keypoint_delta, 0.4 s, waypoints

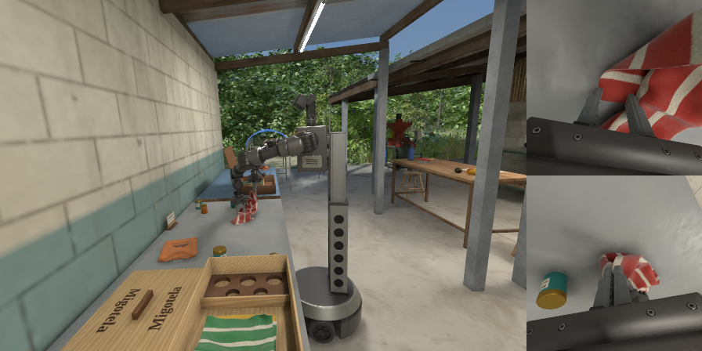R -89 466 1821, -5 93 -37, 74 -21 -64, 2. L -191 587 1679, 5 100 0, 100 -5 -1, 36. Base. Camera 602, -1 19 98, 100 5 0

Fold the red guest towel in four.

R501500499502499497495501503 L501502500498500500507500500 B499500500
